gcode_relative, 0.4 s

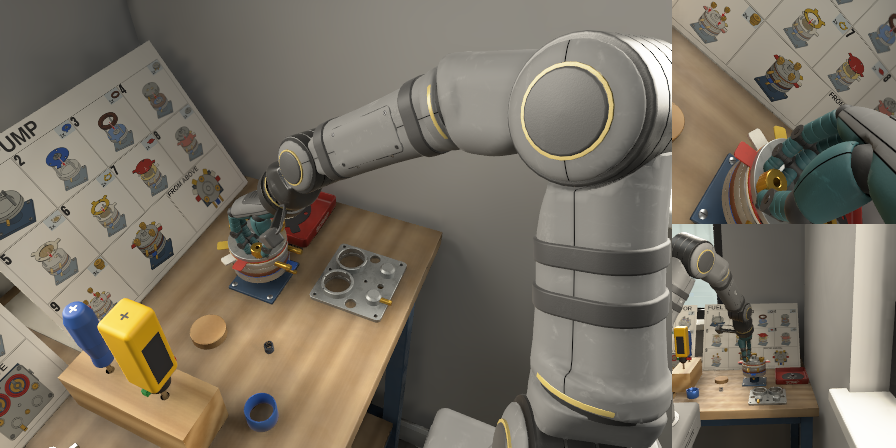R 477 -204 105, -1 0 -100, 99 -15 -1, 11, tips 12 27 104, 20 50 105, 5 50 106. Base. Camera 143 204 638, 33 -64 -69, -90 -43 -3

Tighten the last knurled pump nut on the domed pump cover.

G91 G1 X-0.3 Y1.7 Z0.5 A0.4 B-0.1 C-15.2 S0.0
